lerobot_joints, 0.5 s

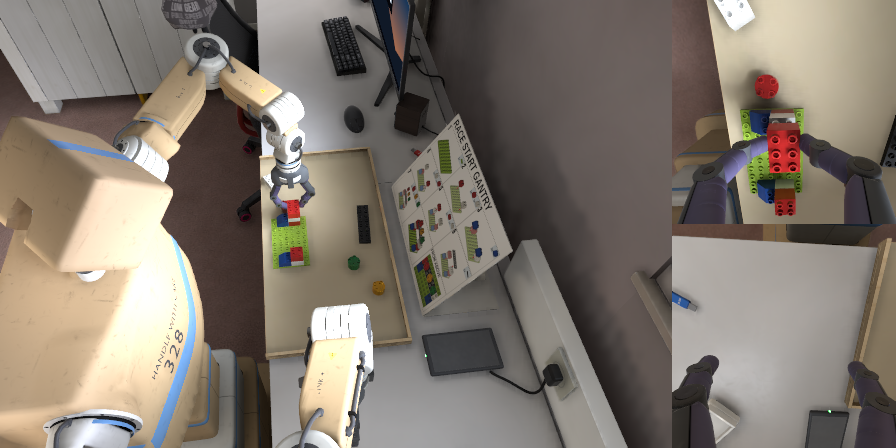R joints 105 12 -99 94 -83 12 82, 390 -123 153, 0 0 -100, 0 100 0, 126, tips 0 -74 146, 0 74 147. L joints 117 65 -128 116 -72 3 -42, 319 418 90, 0 -1 -100, 100 0 0, 25, tips 0 21 145, 0 -20 145. Torso joints 442. Base. Camera 333 -419 1110, 7 59 -80, 99 -12 -1
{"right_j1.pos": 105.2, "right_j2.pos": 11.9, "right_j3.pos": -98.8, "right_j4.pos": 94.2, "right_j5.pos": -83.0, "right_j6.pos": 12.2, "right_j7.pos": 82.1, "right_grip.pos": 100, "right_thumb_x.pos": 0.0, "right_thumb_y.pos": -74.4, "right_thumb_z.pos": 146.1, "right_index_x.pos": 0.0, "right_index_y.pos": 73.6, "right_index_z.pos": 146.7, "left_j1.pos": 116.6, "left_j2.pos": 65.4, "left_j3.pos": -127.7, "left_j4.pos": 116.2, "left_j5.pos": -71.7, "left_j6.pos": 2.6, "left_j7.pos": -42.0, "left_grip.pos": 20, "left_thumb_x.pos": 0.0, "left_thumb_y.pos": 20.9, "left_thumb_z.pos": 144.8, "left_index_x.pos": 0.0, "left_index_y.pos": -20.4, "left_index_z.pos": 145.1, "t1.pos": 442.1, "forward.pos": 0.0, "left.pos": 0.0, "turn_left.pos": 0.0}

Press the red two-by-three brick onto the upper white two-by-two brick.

{"right_j1.pos": 105.2, "right_j2.pos": 11.8, "right_j3.pos": -98.8, "right_j4.pos": 94.3, "right_j5.pos": -83.1, "right_j6.pos": 12.2, "right_j7.pos": 82.2, "right_grip.pos": 100, "right_thumb_x.pos": 0.0, "right_thumb_y.pos": -74.4, "right_thumb_z.pos": 146.1, "right_index_x.pos": 0.0, "right_index_y.pos": 73.6, "right_index_z.pos": 146.8, "left_j1.pos": 115.7, "left_j2.pos": 65.0, "left_j3.pos": -128.0, "left_j4.pos": 115.9, "left_j5.pos": -71.1, "left_j6.pos": 1.6, "left_j7.pos": -42.9, "left_grip.pos": 8, "left_thumb_x.pos": 0.0, "left_thumb_y.pos": -5.7, "left_thumb_z.pos": 132.0, "left_index_x.pos": 0.0, "left_index_y.pos": 18.3, "left_index_z.pos": 124.3, "t1.pos": 442.1, "forward.pos": 0.0, "left.pos": 0.0, "turn_left.pos": 0.0}
